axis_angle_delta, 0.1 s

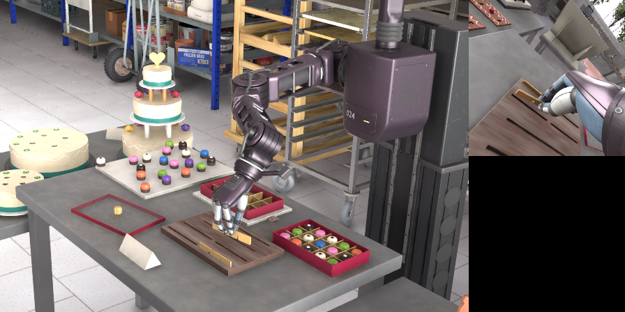R 583 147 69, 0 0 -100, 99 14 0, 0, tips 13 31 105, 19 43 106, 6 46 105, -8 34 54, -18 33 48. Base. Camera 1372 1408 828, -49 -79 -37, -85 52 3

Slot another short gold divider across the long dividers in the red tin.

position: -1.6 -2.3 0.1; rotation: 0.03 -0.01 1.00 5.5; gripper: 0.0; thumb: 0.1 0.3 -0.1; index: 0.0 0.1 0.0; middle: 0.0 -0.1 0.0; ring: 0.0 0.0 0.0; little: 0.0 0.0 0.0
